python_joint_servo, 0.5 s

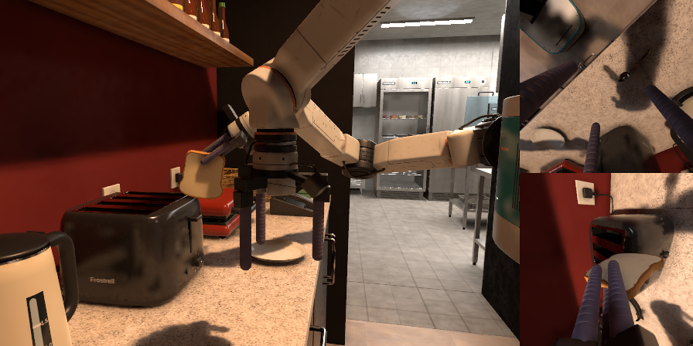R joints 75 33 122 103 4 101 65, 775 -109 288, 81 4 -58, -37 -74 -57, 13. L joints 156 18 17 112 -13 -60 16, 545 207 181, 0 0 -100, 48 88 0, 116. Torso joints 777. Camera 446 765 382, 21 -97 -14, -98 -21 0
right.servo_j([1.305, 0.581, 2.138, 1.793, 0.077, 1.769, 1.137])
right.gripper.move(0.013)
left.servo_j([2.715, 0.309, 0.292, 1.953, -0.231, -1.055, 0.275])
left.gripper.move(0.116)
torso.move(0.777)

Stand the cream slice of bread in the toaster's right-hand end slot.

right.servo_j([1.398, 0.405, 2.216, 1.365, 0.161, 1.793, 1.119])
left.servo_j([2.715, 0.310, 0.292, 1.954, -0.231, -1.054, 0.275])
